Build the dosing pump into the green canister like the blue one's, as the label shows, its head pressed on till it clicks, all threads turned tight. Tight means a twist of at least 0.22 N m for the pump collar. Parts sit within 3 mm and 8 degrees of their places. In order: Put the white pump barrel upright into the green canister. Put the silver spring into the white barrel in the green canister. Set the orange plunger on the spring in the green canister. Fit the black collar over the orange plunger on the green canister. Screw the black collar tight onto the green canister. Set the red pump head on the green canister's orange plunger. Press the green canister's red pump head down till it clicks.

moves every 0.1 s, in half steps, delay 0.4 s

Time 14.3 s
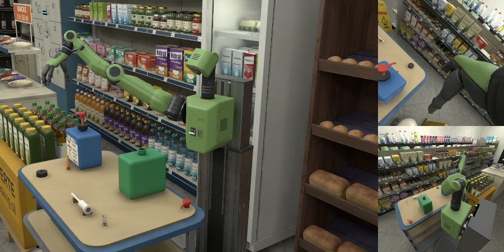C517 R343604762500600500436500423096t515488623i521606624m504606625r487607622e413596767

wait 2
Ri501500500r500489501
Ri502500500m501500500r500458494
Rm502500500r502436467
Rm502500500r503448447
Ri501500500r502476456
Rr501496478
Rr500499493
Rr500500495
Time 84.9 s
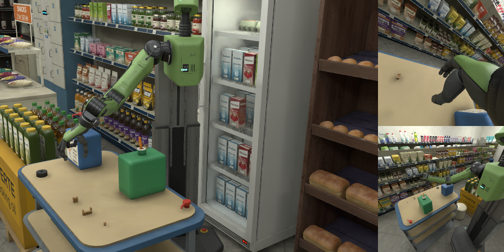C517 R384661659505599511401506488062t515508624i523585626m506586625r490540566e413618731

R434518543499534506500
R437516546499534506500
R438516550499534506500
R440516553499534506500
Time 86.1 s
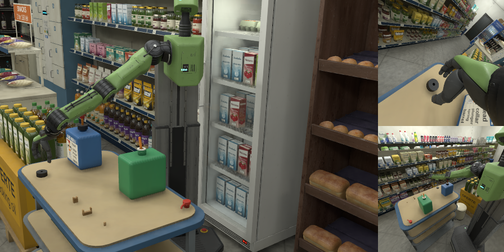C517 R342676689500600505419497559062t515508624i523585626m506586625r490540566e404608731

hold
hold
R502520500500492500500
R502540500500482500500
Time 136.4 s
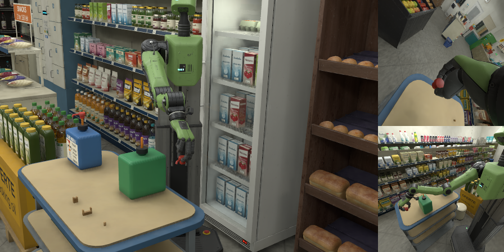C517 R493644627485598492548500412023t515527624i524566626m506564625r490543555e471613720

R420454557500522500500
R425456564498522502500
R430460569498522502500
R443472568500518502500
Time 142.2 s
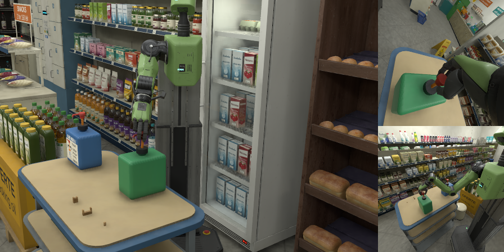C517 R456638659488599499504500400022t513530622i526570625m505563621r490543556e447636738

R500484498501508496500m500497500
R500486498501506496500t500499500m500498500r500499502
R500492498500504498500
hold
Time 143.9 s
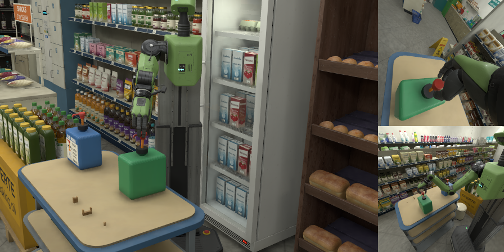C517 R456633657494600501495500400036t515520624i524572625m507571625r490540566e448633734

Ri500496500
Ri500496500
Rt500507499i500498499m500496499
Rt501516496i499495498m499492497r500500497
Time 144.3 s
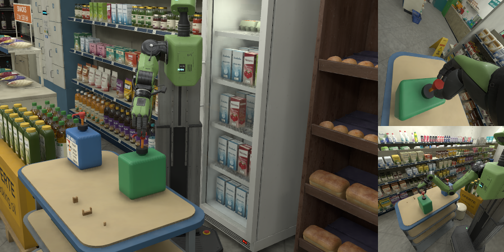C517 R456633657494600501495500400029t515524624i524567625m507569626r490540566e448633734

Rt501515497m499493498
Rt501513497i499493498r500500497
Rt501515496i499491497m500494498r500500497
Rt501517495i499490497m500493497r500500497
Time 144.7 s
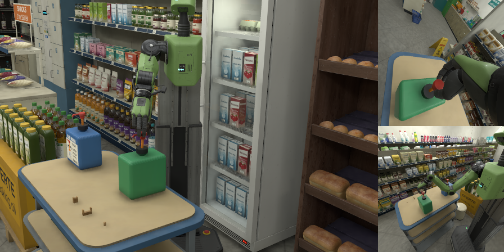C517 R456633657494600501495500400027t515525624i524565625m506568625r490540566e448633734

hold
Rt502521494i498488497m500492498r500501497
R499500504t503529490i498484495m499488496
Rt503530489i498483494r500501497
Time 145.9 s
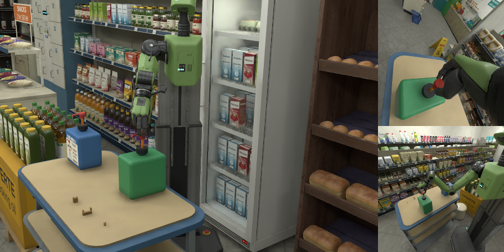C517 R456633658494600500495500400022t515528624i524565625m506565624r490542556e447633735

R498532498
R498534498i491482493m498479491
R500538498
R498542498
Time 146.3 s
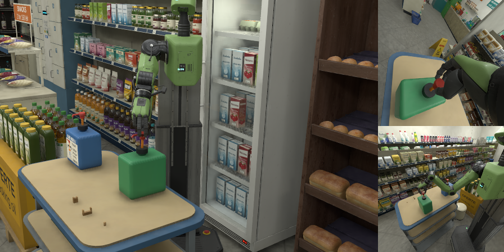C517 R456633658494600499495499400019t514529623i530561624m507566624r490543556e447634735

Ri494480492
hold
hold
R500518498504500501500t506533486i495484494m502483493
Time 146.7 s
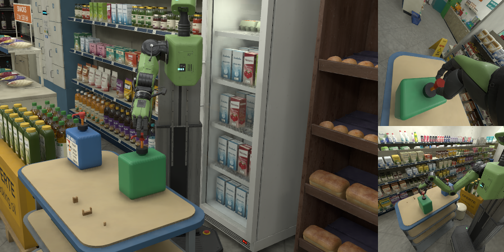C517 R457635658494600498495498400020t512530623i526563625m504566624r490543556e447635736

R502502500502500500500t502512497i498495498m501494498
R502500500t500499500i500501500m499500500
Rt500498500i500502500m499502500
R502500502500500500500t500497500i500503500m499503500
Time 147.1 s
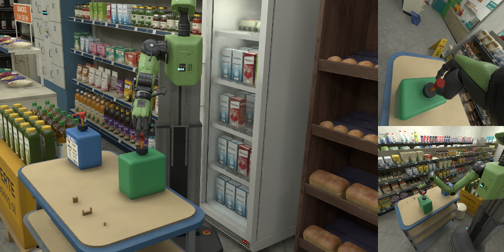C517 R457634658494600498496498400020t512530623i526563625m504566624r490543556e447635736

Rt500497500i500504500m500504500
R500494498t501488500i500514500m501513500r500498504
R500486498t502481501i498520500m502520501r500497506
R500480500t502478501i498522500m502523501r500498508
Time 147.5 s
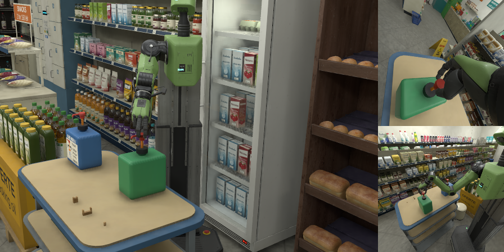C517 R457634659494600499496499400026t512527623i527566625m503569624r490543556e447635736

R500478500t502484500m502513500
R500482500t501492500i499507500m501504500r500500504
R500488500i499502500
R500494500r500500502
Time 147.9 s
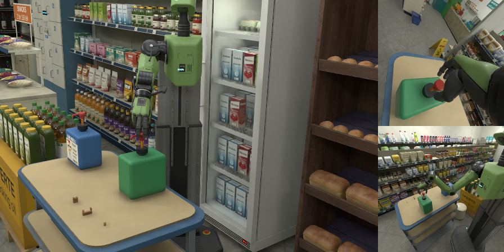C517 R457632658494600499496499400062t514509624i525585625m505588626r490540561e448634735

hold
hold
R497498485500502500500
R495498468500504498500
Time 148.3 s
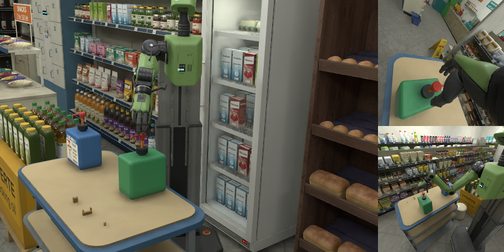C517 R457629658494600499496498400076t515501624i524592625m506592625r490540565e448632734

R490500453501508496500
R487500444501508496500
R486498442501508496500
R486498442501510496500
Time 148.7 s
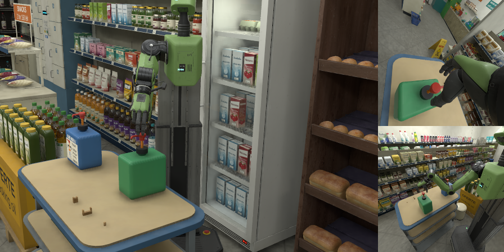C517 R456628656494600499495499400076t515501624i524592625m506592626r490540566e448632733

R486506450499510496500
R486514460499508496500
R487524477498506498500
R487528493498506500500
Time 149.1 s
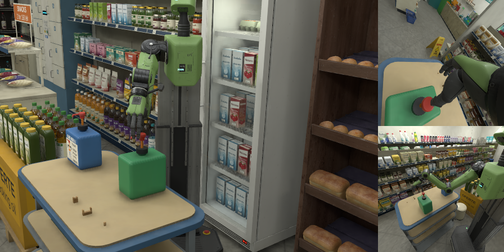C517 R454628644497600501488500401076t515501624i524592625m506592626r490540566e447625727

R485526505498506500500
R481516510500506500500
R479506514500508500500
R479502514500508500500
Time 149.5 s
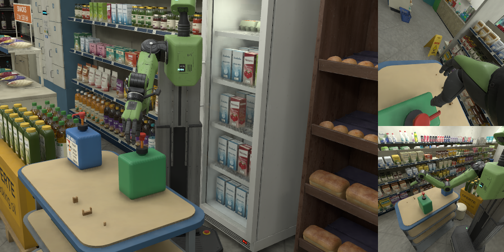C517 R451632637500600501483501402076t515501624i524592625m506592626r490540566e447621723

R480500518500508500500
R481500521500508500500
R485500523500506500500
R489500524500506500500
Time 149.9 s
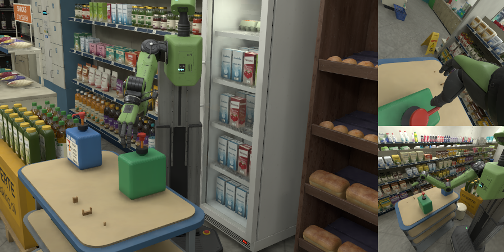C517 R446635640500600500477500403076t515501624i524592625m506592626r490540566e443624726

R492498527500506500500
R496500528
R503500525
R510500522502498500500
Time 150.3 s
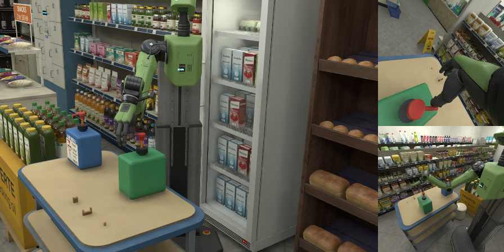C517 R443635644500600500471500404076t515501624i524592625m506592626r490540566e440627729

R515500515502496500500
R518500510500494500500
R515500507
R511500504500498500500
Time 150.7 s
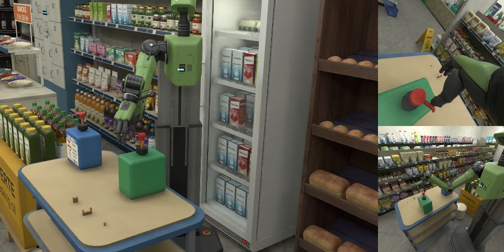C517 R443635650500600500470500405076t515501624i524592625m506592626r490540566e439630732

R506500501500498500500
hold
R498494498
R495482495500502500500
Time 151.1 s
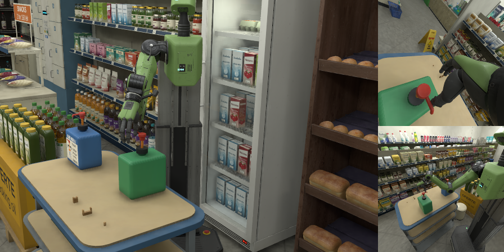C517 R446635652500600500473500404076t515501624i524592625m506592626r490540566e441631733

R495456495496502499500
R493436503492502500500
R476436517492510500500
R459452530494520499500
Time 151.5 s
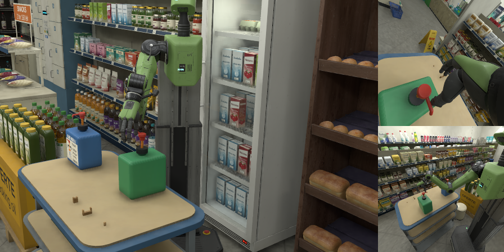C517 R446633651500600500473500404076t515501624i524592625m506592626r490540566e441630732

R452468535496522499500
R455480531500520500500
R464486525500518500500
R474490517500514500500
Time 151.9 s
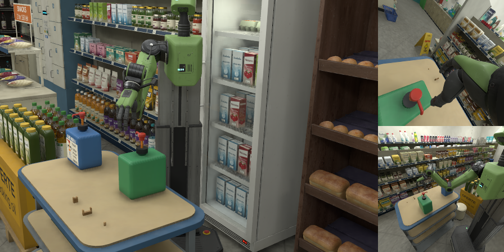C517 R441621654500600494466495406076t515501624i524592625m506592626r490540566e437626730

R486494509
R495498503
hold
hold
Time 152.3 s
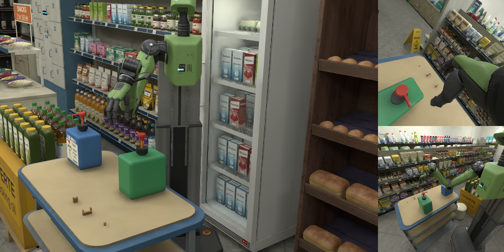C517 R433618660499600494453494412076t515501624i524592625m506592626r490540566e430626731

hold
hold
hold
hold
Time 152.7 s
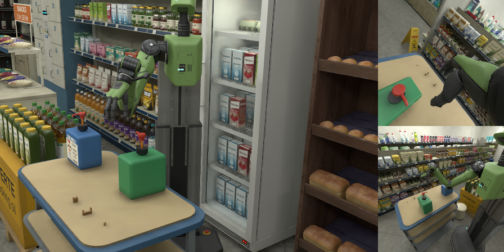C517 R432617660499600494453494412076t515501624i524592625m506592626r490540566e430626731

hold
hold
hold
hold
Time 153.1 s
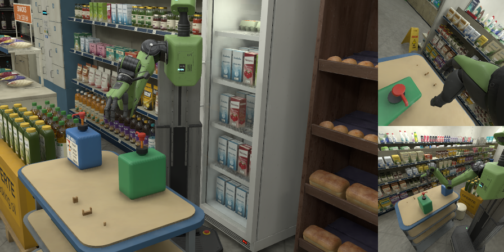C517 R432617660499600494453494412076t515501624i524592625m506592626r490540566e430626731

done
